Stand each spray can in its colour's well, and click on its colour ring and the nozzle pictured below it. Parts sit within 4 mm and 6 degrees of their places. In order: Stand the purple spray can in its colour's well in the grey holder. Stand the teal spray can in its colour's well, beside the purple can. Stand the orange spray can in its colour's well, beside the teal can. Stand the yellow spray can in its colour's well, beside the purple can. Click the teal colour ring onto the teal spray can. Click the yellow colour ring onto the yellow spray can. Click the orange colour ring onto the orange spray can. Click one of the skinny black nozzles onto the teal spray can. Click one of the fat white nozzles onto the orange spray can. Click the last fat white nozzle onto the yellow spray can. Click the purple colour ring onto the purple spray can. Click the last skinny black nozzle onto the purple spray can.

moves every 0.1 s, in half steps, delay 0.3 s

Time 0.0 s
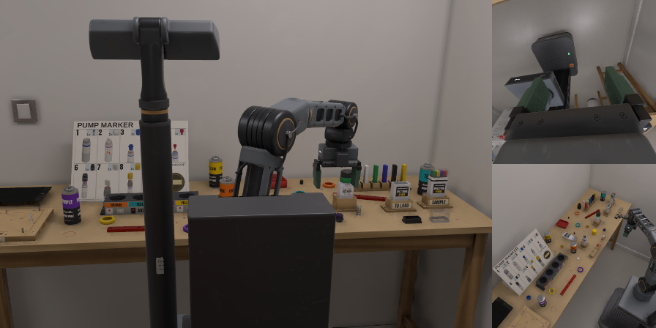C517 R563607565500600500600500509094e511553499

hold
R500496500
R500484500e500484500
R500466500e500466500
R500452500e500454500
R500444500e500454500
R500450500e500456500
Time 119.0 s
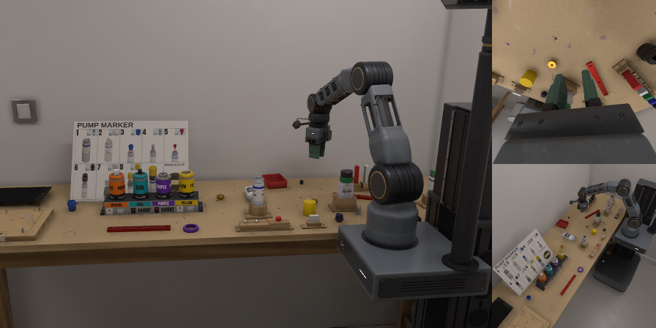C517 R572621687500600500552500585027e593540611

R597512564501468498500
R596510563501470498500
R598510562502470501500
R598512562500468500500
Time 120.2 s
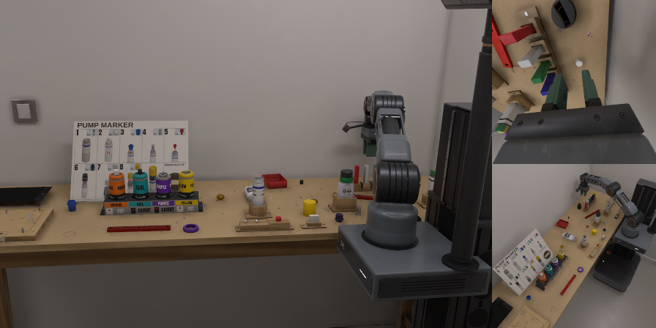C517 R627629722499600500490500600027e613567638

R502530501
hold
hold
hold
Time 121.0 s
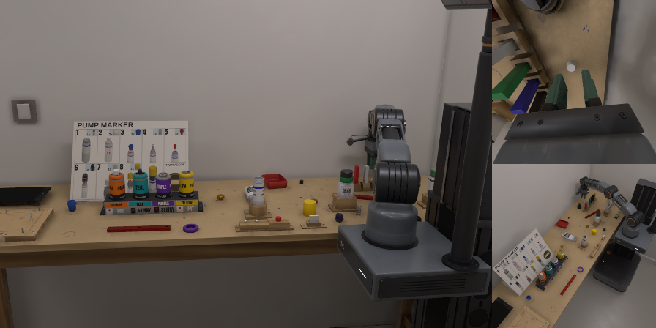C517 R632643725500600500489500599027e617579643

R502544497
R501536498
R498520499
hold
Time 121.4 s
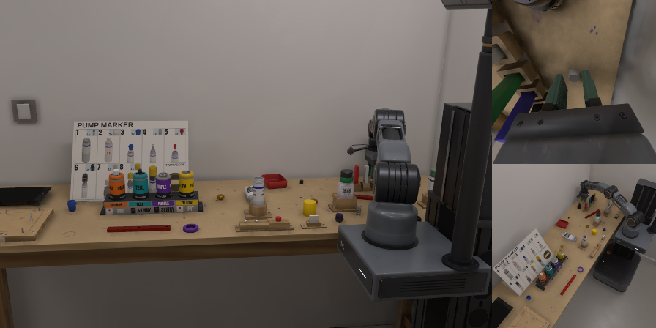C517 R633653724500600500489500599027e617580643

hold
R500500500500500500481
hold
hold
hold
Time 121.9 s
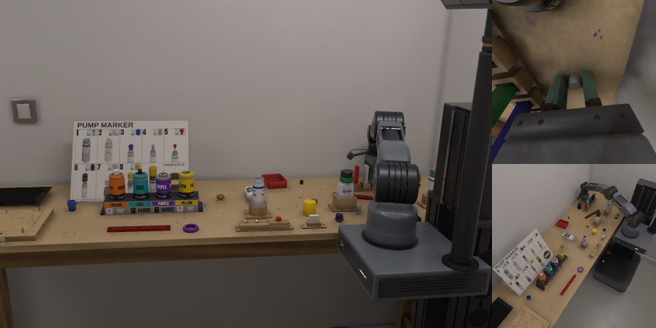C517 R633657723501600500489500599027e617582644

hold
hold
hold
hold
R500470500
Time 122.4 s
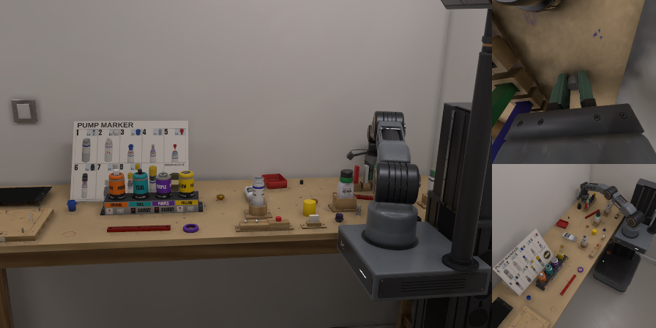C517 R633657723501600500489500599018e617582644

R500438500
R494408498
R483400492
R465398483
R448406472500502500500
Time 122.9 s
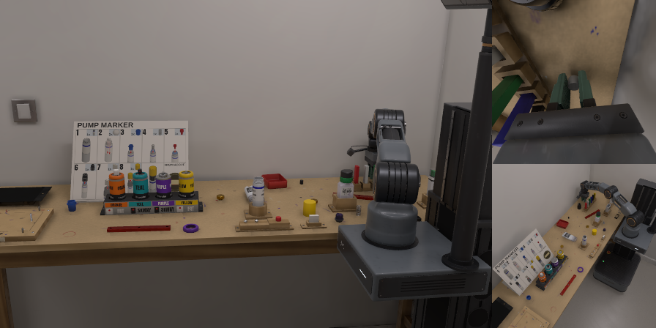C517 R633651724501600500489500599017e617579643

R430424463499512502500
R419444457499522502500
R408464453499526502500
R402478450500526500500
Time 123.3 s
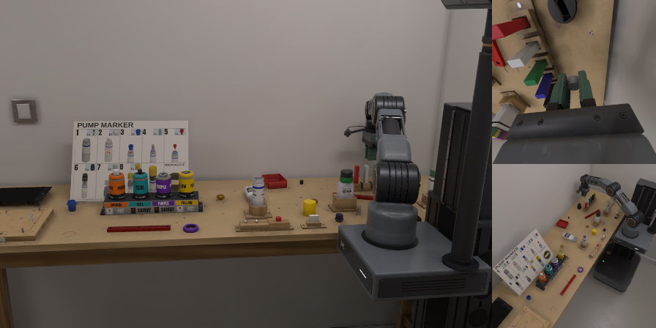C517 R625628719501600501491499600017e612562635

R398486448500524500500
R398488448500522500500
R398488448499522502500
R398488448499520502500
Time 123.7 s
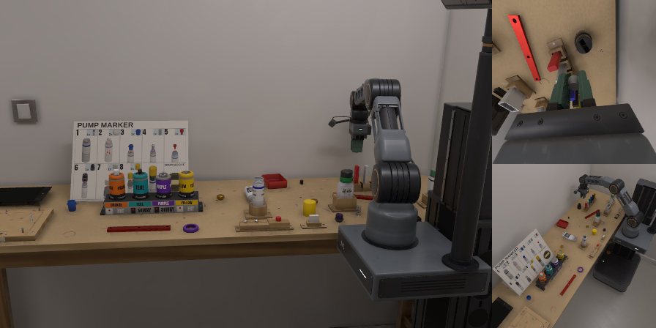C517 R608621711500600501507499600017e605552628

R398488448499520502500
R398488448500522500500
R398488448500522500500
R398488448499520502500
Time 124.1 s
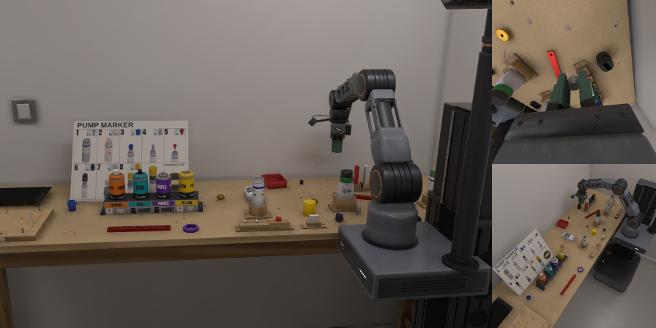C517 R586619700500600501523499597017e597544619

R398488448499520502500
R400488446499522502500
R397486447500522500500
R398488448500520500500
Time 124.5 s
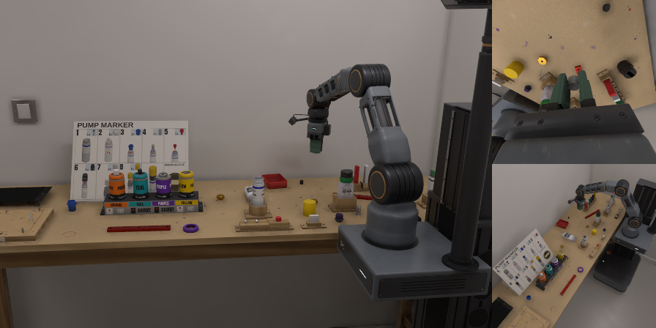C517 R562616687500600501539499592017e588540610

R406488451499520502500
R415490456499518502500
R429492464499514502500
R447494473500510500500
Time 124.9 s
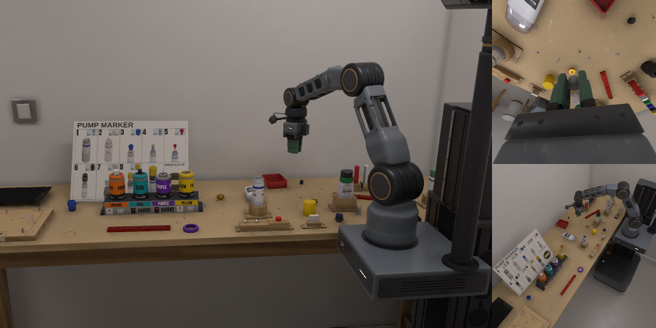C517 R543614677501600501551499586017e583539606

R473496486500506500500
hold
R500500500
hold
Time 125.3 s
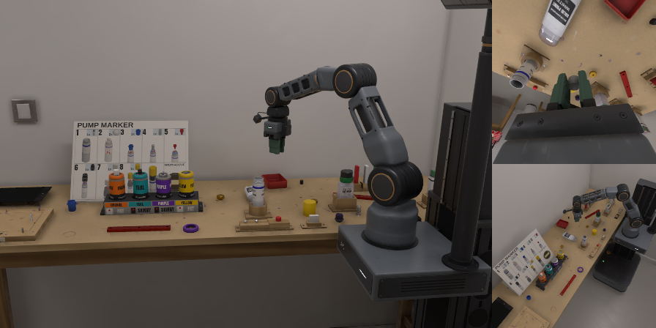C517 R528612670500600501560499580017e578540604

hold
B507500500
B518500500
B532500500
B543500501
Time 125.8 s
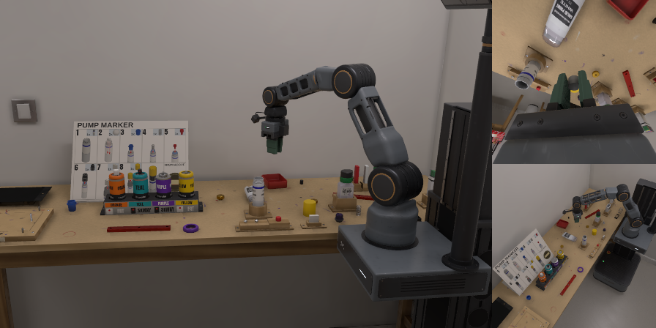C517 R527612669500600500561500579017e577540604

B553500501
B561500501
B565500501
B566500501
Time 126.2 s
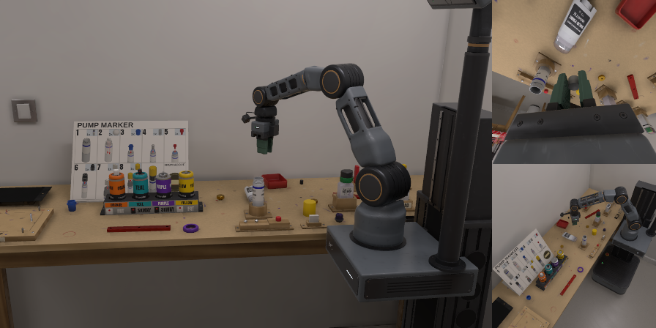C517 R516612668500600500561500579017e566540603

B563500501
B558500501
B552500501
B542500501
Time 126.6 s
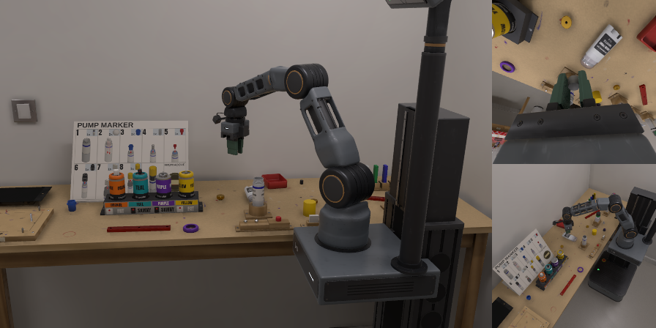C517 R489612664500600500561499579017e539540599

B529500501
B516500500
B501500498
B484500491
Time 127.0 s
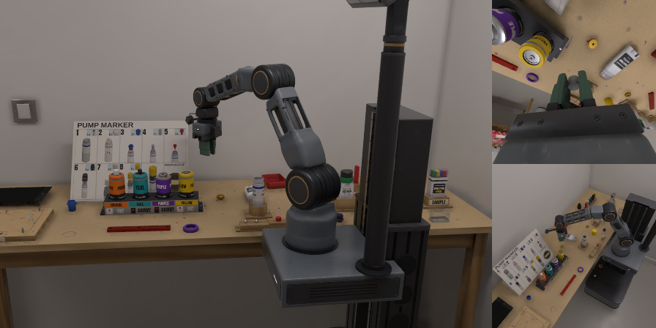C517 R467612661500600501561499580017e517540596

B469501484
B464501479
B470501484
B485500493
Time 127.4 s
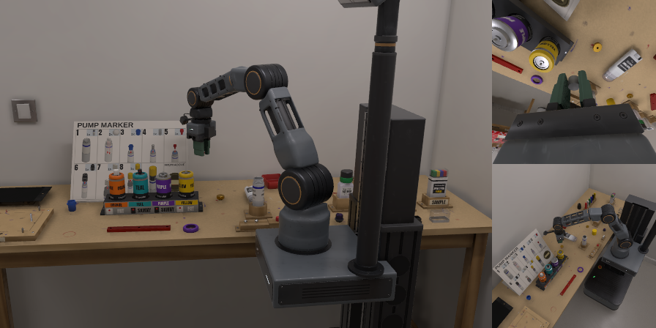C517 R465612661501600501561499579017e516540596

hold
hold
hold
hold
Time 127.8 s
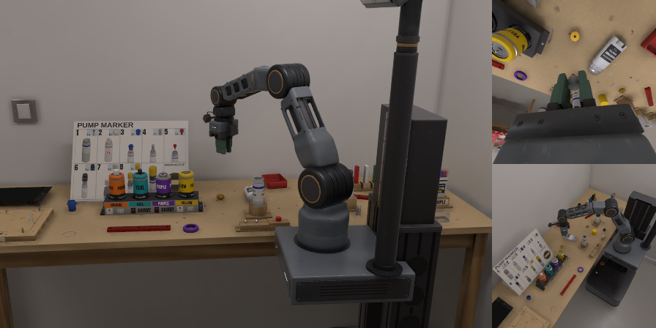C517 R483612667500600500565500576017e530540600

hold
hold
R500500500
hold
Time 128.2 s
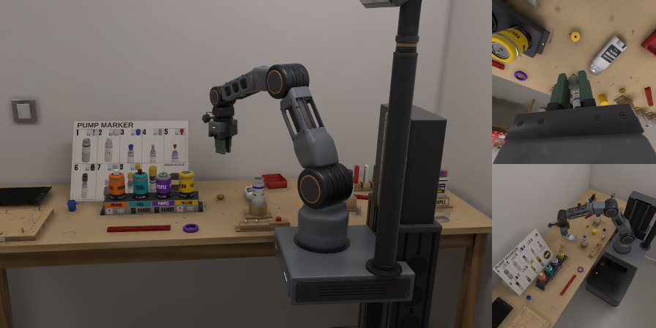C517 R482612667500600500564500576017e529540599

hold
R476502486500502500500
R448504469
R422506454500504500500
R411506448500506500500
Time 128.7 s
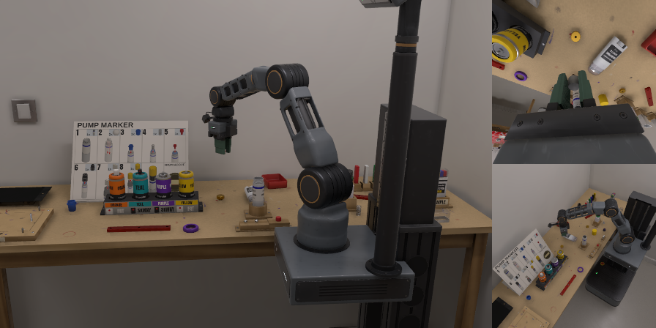C517 R482612667500600500564500576017e529540599

R408506445499506502500
R414506450499504502500
R431506458499504502500
R448504469
